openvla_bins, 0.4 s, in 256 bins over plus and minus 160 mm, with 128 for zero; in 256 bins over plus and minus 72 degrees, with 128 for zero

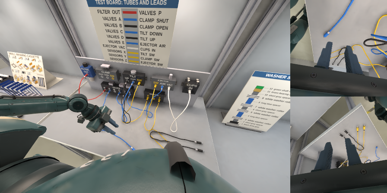R 482 198 239, -28 46 84, -69 52 -51, 28. L -156 165 490, 50 68 54, 21 -70 68, 28. Base. Head 15 45. Camera 590, 0 -71 -71

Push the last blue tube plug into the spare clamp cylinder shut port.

128 128 128 128 128 128 66 181 185 136 125 160 152 64 128 128 128 128 128
